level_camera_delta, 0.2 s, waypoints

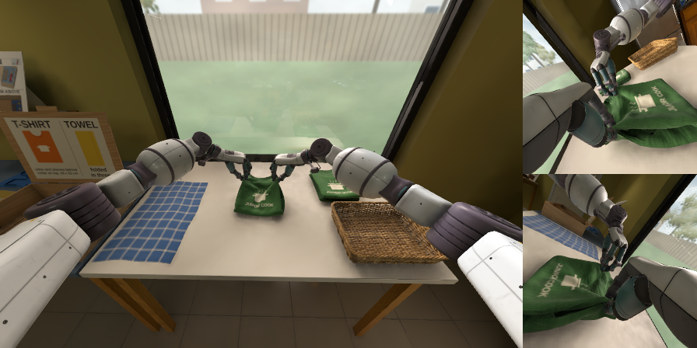R 73 495 672, -29 95 13, -88 -32 35, 0, tips 19 46 154, 28 65 155, 6 62 154. L -84 498 691, 31 95 5, -94 31 -14, 0, tips 21 -45 154, 29 -64 155, 6 -63 153. Base. Head 0 35. Camera 580, 0 57 82, 100 0 0

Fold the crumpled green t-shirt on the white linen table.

R499475490506499499500t505529489i501482493m501491496 L498475489505499499500t503470488i500521491m500506497 B500500500
